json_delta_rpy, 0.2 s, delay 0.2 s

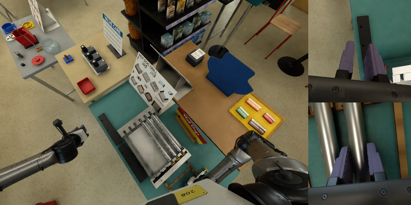R -81 -145 29, -19 54 -82, 94 34 0, 25. L 417 330 300, 62 6 -78, 10 -100 0, 20. Base. Head -17 69. Camera 213 -17 942, 34 -11 -93, -29 -96 0

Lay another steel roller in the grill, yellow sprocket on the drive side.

{"right": {"position": {"x": -0.3, "y": 0.2, "z": 10.4}, "grip": 0.00}}
